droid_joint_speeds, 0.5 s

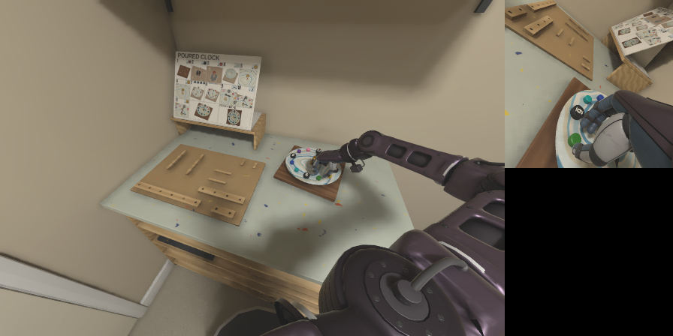R joints 85 106 -99 93 117 -45 -44, 346 -512 79, 3 1 -100, 95 30 3, 21, tips 13 21 104, 20 55 105, 5 55 105, -8 33 55, -18 32 50. Torso joints 606. Base. Head -34 44. Camera 118 -50 532, 60 -40 -69, -56 -83 0

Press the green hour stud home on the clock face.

[0.00, 0.00, -0.02, -0.01, 0.01, 0.02, -0.01, 0.94, 0.000, 0.013, 0.000, 0.000, -0.015, 0.000, 0.000, -0.017, 0.000, 0.000, 0.000, 0.000, 0.000, 0.000, 0.000, 0.000, 0.000, 0.000, 0.000, 0.00, 0.00]
